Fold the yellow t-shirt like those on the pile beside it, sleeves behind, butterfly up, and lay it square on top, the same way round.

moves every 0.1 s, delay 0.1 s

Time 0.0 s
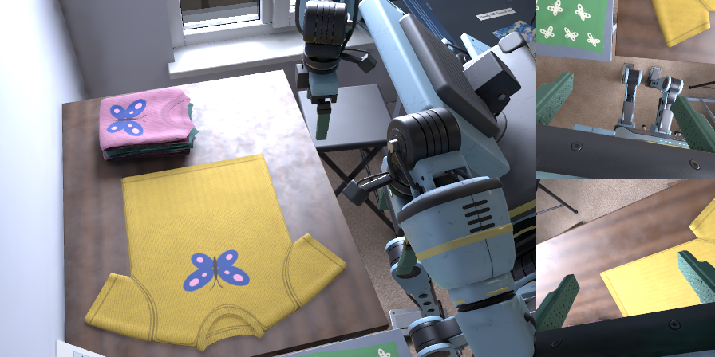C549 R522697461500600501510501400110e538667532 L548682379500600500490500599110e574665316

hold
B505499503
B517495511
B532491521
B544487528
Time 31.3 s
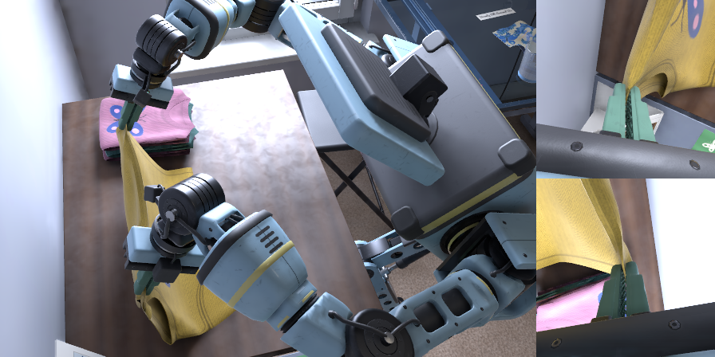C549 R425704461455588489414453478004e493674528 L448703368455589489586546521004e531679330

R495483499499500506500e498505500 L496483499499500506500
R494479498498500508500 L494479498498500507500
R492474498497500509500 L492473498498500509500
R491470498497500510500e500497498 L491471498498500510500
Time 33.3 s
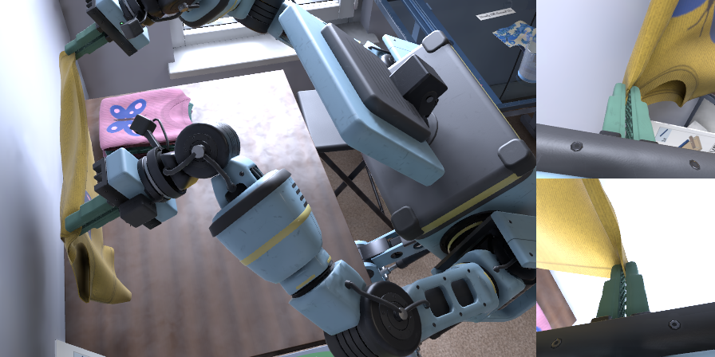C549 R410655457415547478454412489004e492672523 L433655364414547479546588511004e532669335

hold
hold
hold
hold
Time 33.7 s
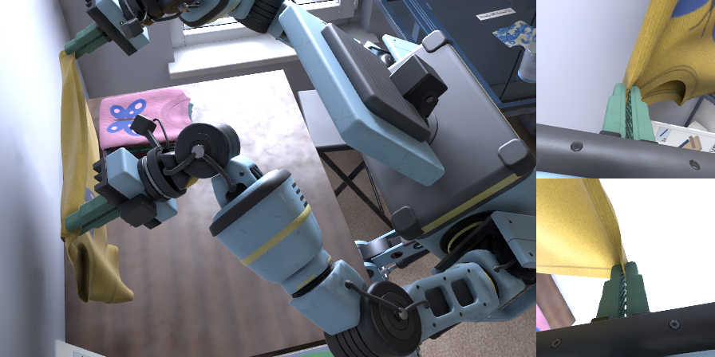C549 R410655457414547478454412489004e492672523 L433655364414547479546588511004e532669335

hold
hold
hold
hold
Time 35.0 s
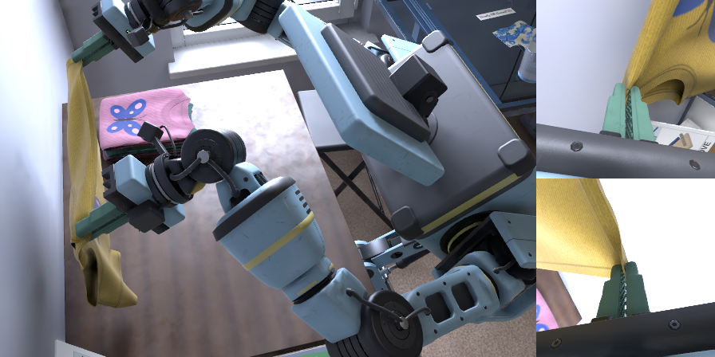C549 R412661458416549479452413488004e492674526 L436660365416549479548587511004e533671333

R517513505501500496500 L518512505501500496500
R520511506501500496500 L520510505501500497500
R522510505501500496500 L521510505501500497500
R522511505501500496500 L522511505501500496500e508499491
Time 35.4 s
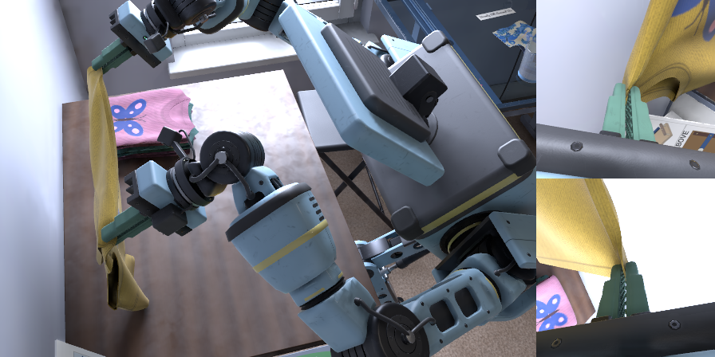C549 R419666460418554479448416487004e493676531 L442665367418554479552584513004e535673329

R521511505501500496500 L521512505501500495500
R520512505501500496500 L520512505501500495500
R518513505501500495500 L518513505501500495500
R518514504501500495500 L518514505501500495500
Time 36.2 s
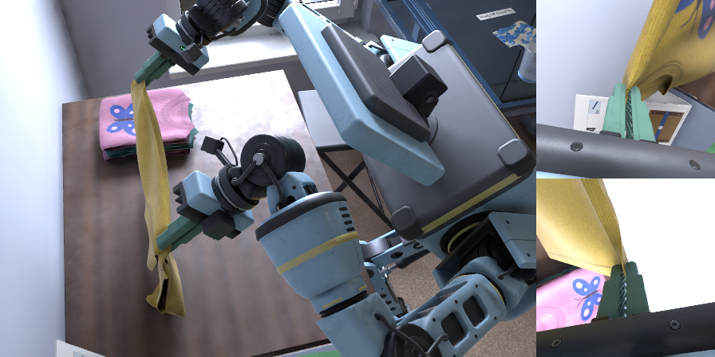C549 R437678464426565482437424484004e496679539 L461677372426565481563576515004e539675323

R517516504501500495500e505501509 L517516504501500495500
R517516504501500495500 L517515504501500495500
R515514504501500496500 L516514504501500495500
R513513503501500496500 L513513504501500496500
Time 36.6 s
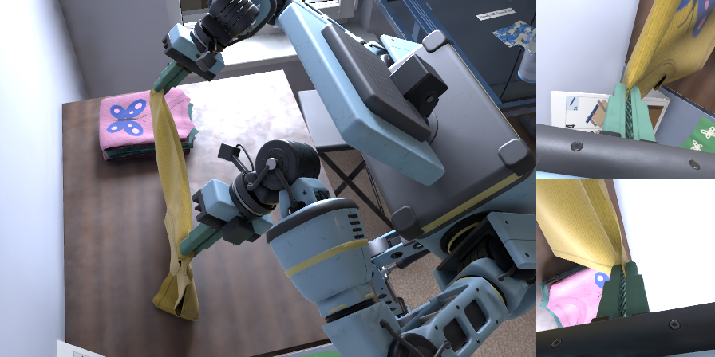C549 R444684466430570482432428483004e498680543 L467683373430570482567572517004e540677321

R509510502501500497500 L509511502501500497500
R506507502501500498500 L507507501e503499498
R504504501 L504503501500500499500
R502501500500500499500
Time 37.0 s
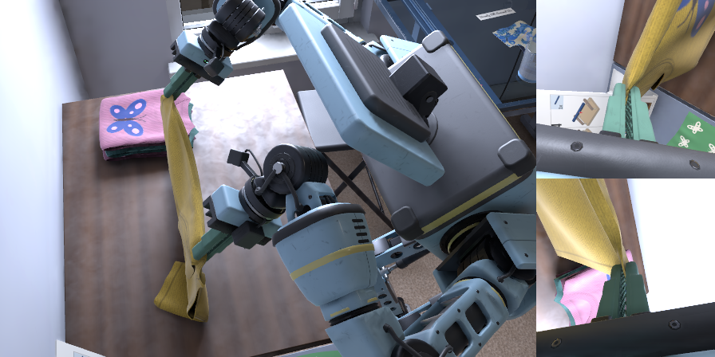C549 R449689467434573483429432482004e499681545 L472687374433573483570569518004e541678320

R500500500
hold
hold
hold
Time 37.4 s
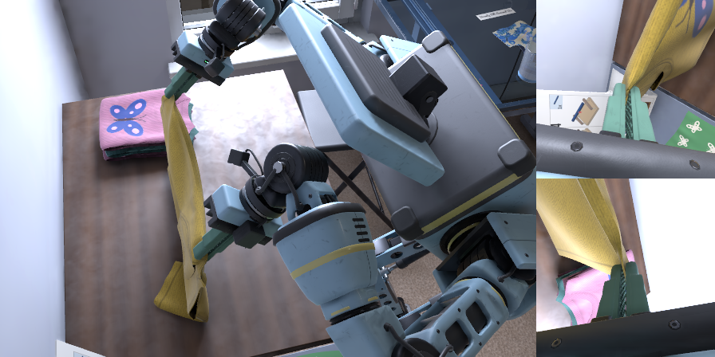C549 R449689467434573483429432482004e499681545 L472687374434573483571568518004e541678320

hold
hold
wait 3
R503502501500500499500 L503502501501500499500
R507504502500500498500 L507505502501500497500
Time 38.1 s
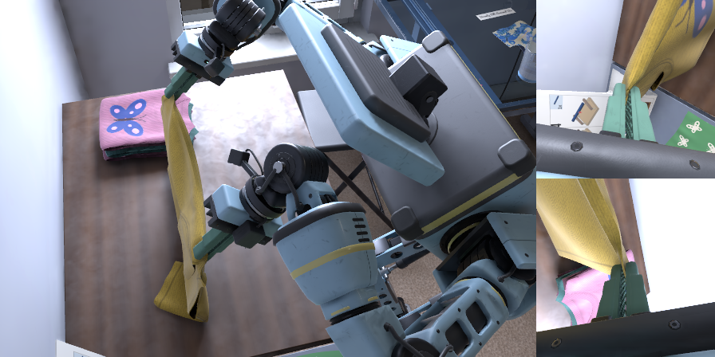C549 R449689467434573483429432482004e499681545 L472688375434573483571568518004e541678320

R512507503501500497500 L512508502501500496500
R516511504502500495500 L516510503501500495500
R519513505502500494500 L519513504502500494500
R520515505501500493500 L520515505502500493500
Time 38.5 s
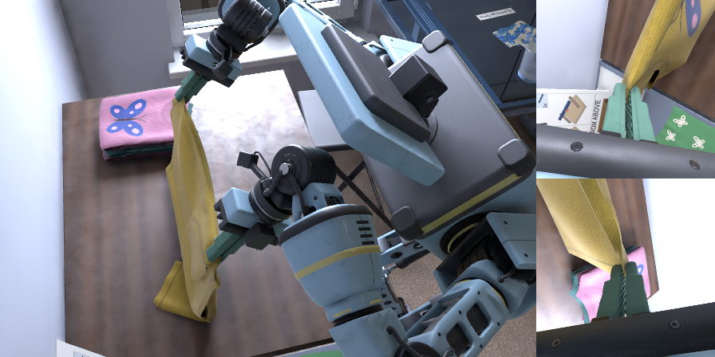C549 R455693468438577485425436481004e500682546 L478691376439577484575563519004e541679319

R521516505502500493500 L521516505502500493500
R520516505502500493500 L520517505502500493500
R520517505502500492500 L520518505502500492500
R519519505502500492500 L519519505502500492500e502503497
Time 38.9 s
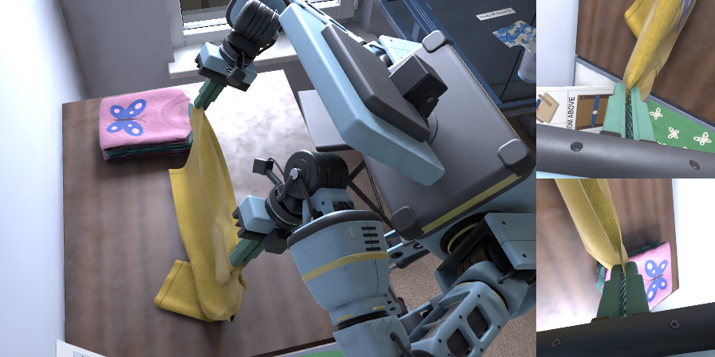C549 R464699471446583486419445480004e501684549 L487699378447584487581555520004e542681317

R518519504502500492500 L518519505502500492500e505497497
R518520504502500492500 L518519505502500492500e506495497
R518521504502500491500 L518520505502500492500e503501497
R517521505502500491500 L517522504502500491500e500506498
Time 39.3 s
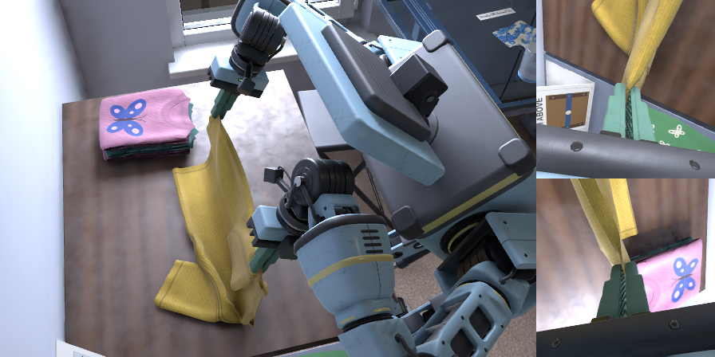C549 R471707472455589489414454478004e502686551 L494706380456589489586546522004e544681316

R516521504502500492500 L516522504502500491500e500507497
R516521504502500492500 L517521504502500492500
R517522504502500492500e503504505 L517521504502500492500
R517521504502500492500 L517521504502500492500
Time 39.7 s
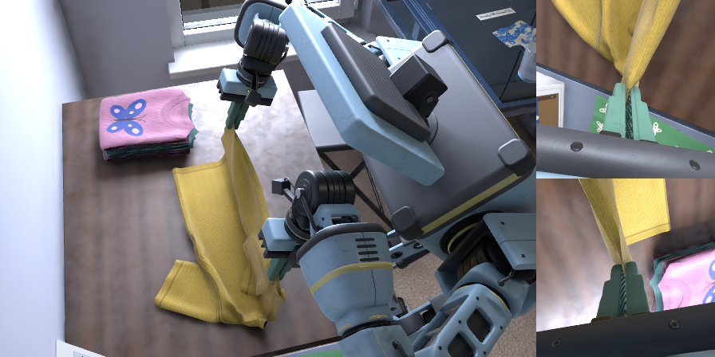C549 R479717475468594492408467477004e502689552 L502717382468594492592533523004e544684315

R517520504502500492500 L517520504502500492500
R517520504502500493500 L517520505502500493500
R517520504501500493500 L517520505502500493500
R517520505501500493500 L517520505502500493500
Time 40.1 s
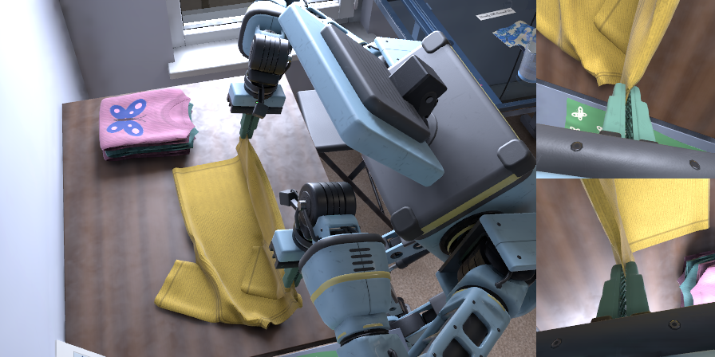C549 R487726476478597495405478476004e503691554 L510726384479598495595522524004e543688314

R517520505502500494500 L517520504502500494500
R517520504502500494500 L518520504502500494500
R517520504501500494500 L518519504501500494500
R517519504501500494500 L517519505501500494500e499508499
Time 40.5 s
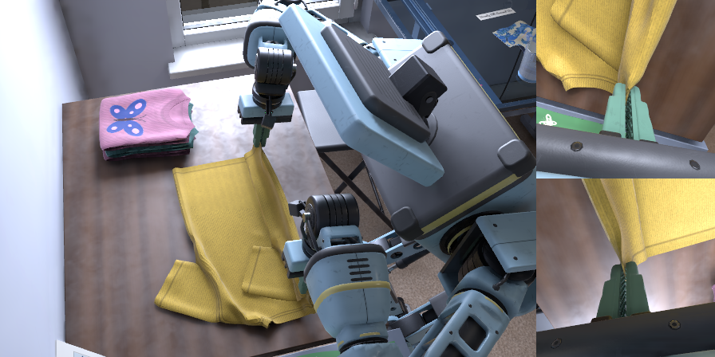C549 R493734478486599497404486476004e504695556 L517733385487599497596514524004e543693313

R515517504501500495500 L515518504502501494500e501507499
R513515503501500495500 L513515503502500495500
R510512502501500496500 L510511502501500497500
R507508502501500497500 L507508502500500498500
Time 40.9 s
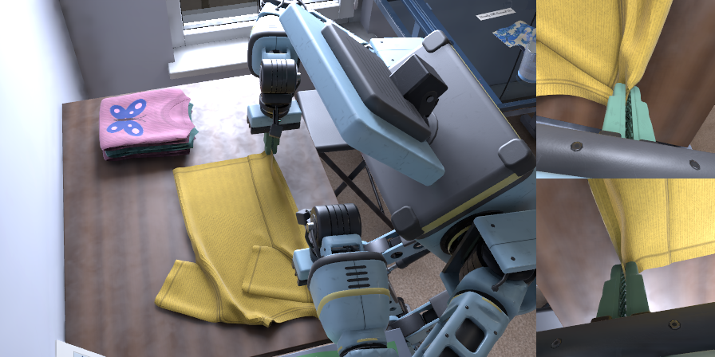C549 R501742480495600498403495476004e505698557 L524741387495600499597505524004e543696312

L504504501
R501501500
hold
hold
hold
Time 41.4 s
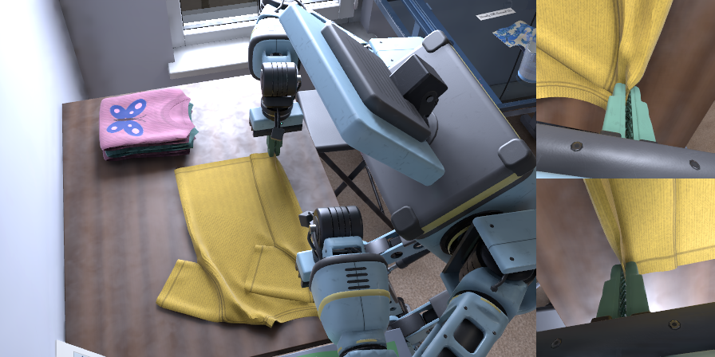C549 R502744480497600499403497476004e505699557 L525743388497600499597503524004e543697312

R502500501500500500515 L501500501500500500514
R503500501500500500527 L503500501500500500526
R504500501 L504500501
R503499501500500500515 L503499501500500500511
R502497500 L502497500
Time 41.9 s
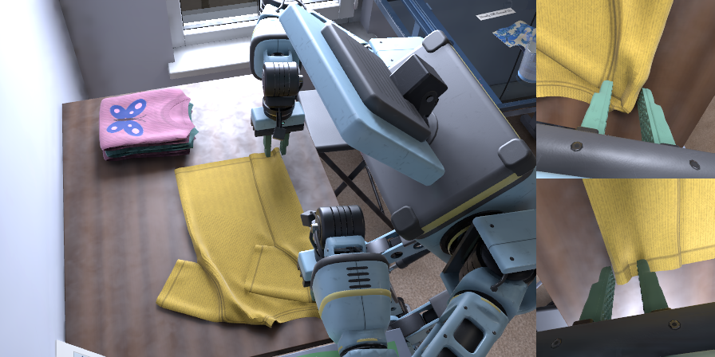C549 R503744481497600499403497476031e505699558 L526743388497600499597504524030e543697313

R501495500 L501495500
R500490500 L500490500
R499484500 L499485500
R499478500e499488497 L498479500
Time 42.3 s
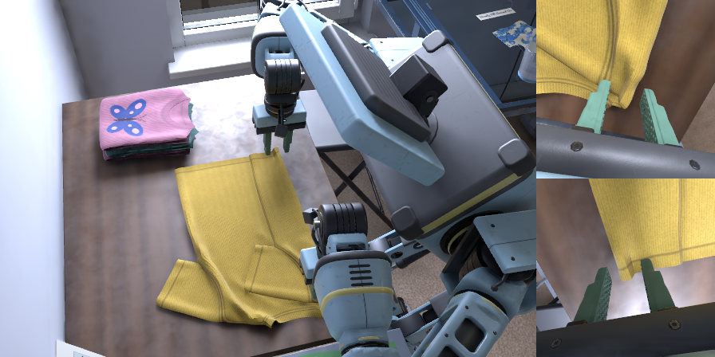C549 R504742481497600499403497476034e505698558 L527741388497600499597504524034e543696313

R498476499e499487498 L498475499
R498484499e499492499 L499483499
R499495500e499498499
hold
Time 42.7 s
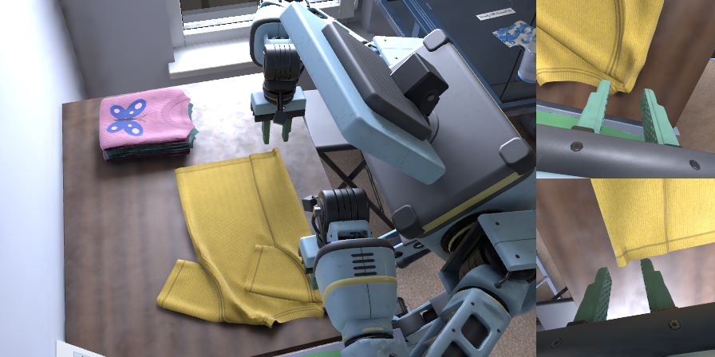C549 R503733480496600499403496476034e505693557 L526732388496600499597504524034e543690313

R500500500
R500499500 L499499501
R495499499 L494498501
R489498497500500500503 L487497500500500499503
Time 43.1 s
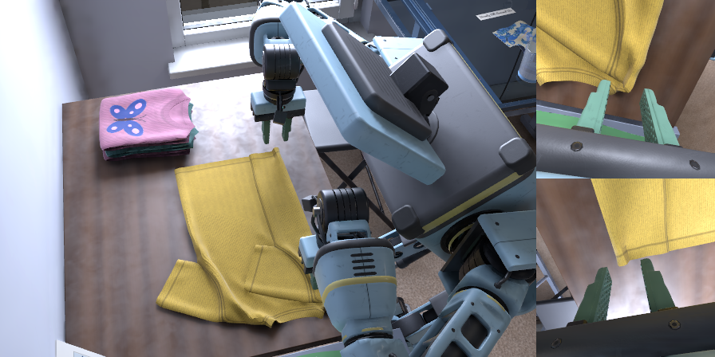C549 R503733480497600499403497476034e505694557 L526732388497600499597503524034e543691313

R483496496 L479495500
R478494495500500499505 L472493500501500499505
R473494494 L466492500
R470495493501500499508e490496489 L461493501500500499507
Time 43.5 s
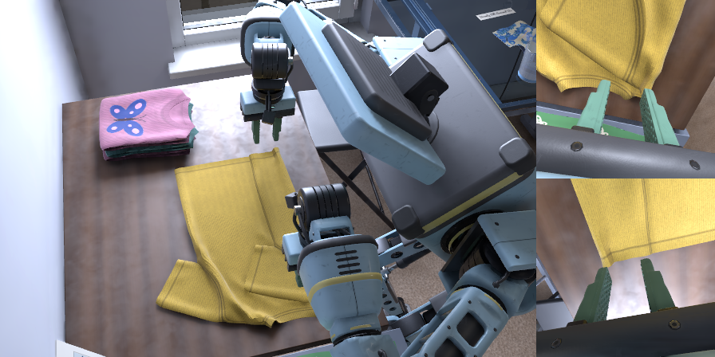C549 R496731479498600499403497476034e503694554 L517729388498600500597502524034e541691315

R470497493 L459495501500500499500e487497513
R470497493500500499500 L460496501500500499500e487494515
R471498493 L460498501e489489515
R471501493 L459500501e489492515
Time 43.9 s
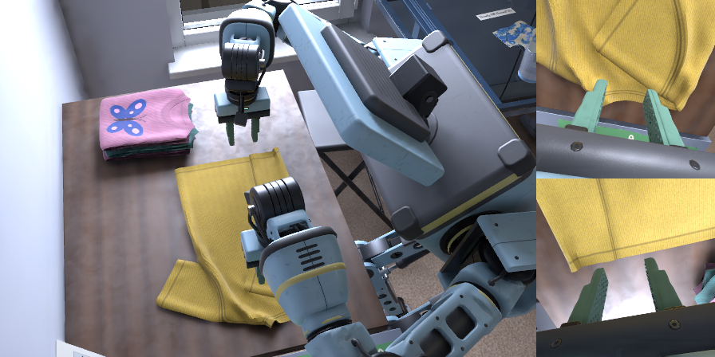C549 R483729476499600500403499476042e499693549 L500727388500600500597500524041e535690321

R472502493 L459501501e487496517
R472504493 L460504501e485501519
R473505493 L460506501e484502521
R473506493 L460507502e485504521
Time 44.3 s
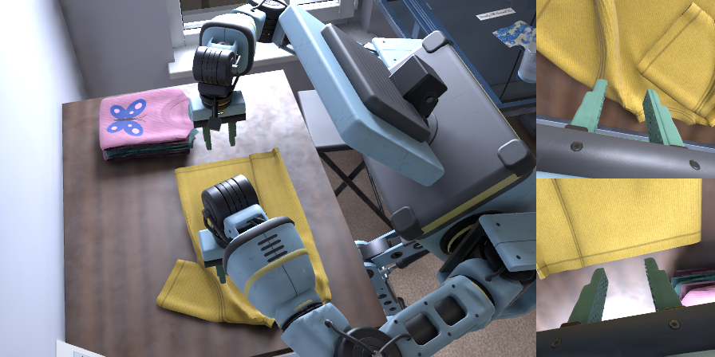C549 R470730473500600500403500476042e495694544 L482727389501600500597499524041e529688329

R473508494 L459509502e484504524
R475509494 L460511501
R477509495 L464512501
R481508495 L469511501
